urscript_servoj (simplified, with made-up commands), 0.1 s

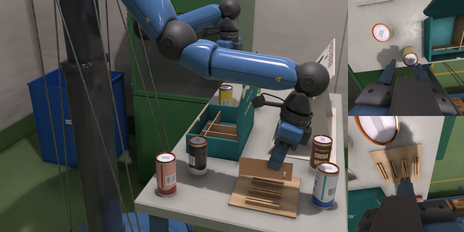R joints 6 33 54 -2 -101 -9, 563 -273 953, -25 -2 -97, 5 -100 0, 2. L joints 1 -16 126 2 -109 -18, 334 212 1002, 2 -3 -100, -31 -95 2, 55. Torso joints 845. Base. Camera 626 -1092 1447, -33 85 -42, 94 35 -2
right: servoj([0.0996, 0.5690, 0.9475, -0.0417, -1.7650, -0.1538])
right: rq_move(250)
left: servoj([0.0155, -0.2717, 2.1969, 0.0340, -1.9038, -0.3203])
left: rq_move(107)
set_torso([0.845])
set_base([0.000, 0.000, 0.0000])

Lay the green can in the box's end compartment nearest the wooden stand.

right: servoj([0.0846, 0.4808, 1.1624, -0.0756, -1.8713, -0.2980])
right: rq_move(255)
left: servoj([0.0881, -0.1567, 2.0713, 0.0174, -1.9018, -0.2503])
left: rq_move(48)
